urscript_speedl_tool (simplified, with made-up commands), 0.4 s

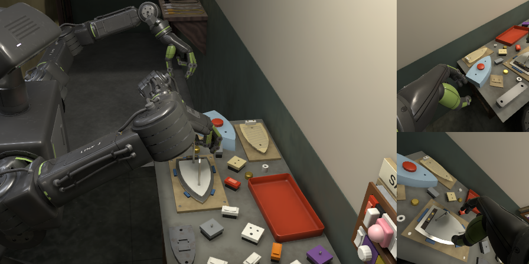R 13 669 939, 2 100 -2, 99 -1 14, 68, tips 15 6 125, 24 88 126, 6 88 126, -10 40 66, -21 39 60. L -46 621 1292, -1 94 -35, -100 0 4, 32, tips 15 -24 124, 24 -70 126, 6 -70 126, -10 -41 66, -21 -39 60. Base. Camera 782, 1 55 84, 100 -3 0

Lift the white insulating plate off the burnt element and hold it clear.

right: speedl(in_tool([0.006, -0.001, 0.121, 0.01, -0.01, 0.00]), a=5)
right: rq_move(76)
right: set_thumb([0.000, 0.000, 0.000])
right: set_index([0.000, 0.000, 0.000])
right: set_middle([0.000, 0.000, 0.000])
right: set_ring([0.000, 0.000, 0.000])
right: set_little([0.000, 0.000, 0.000])
left: speedl(in_tool([0.001, 0.000, 0.000, 0.00, 0.00, 0.00]), a=5)
left: rq_move(171)
left: set_thumb([0.000, 0.000, 0.000])
left: set_index([0.000, 0.000, 0.000])
left: set_middle([0.000, 0.000, 0.000])
left: set_ring([0.000, 0.000, 0.000])
left: set_little([0.000, 0.000, 0.000])
set_base([0.000, 0.000, 0.000])
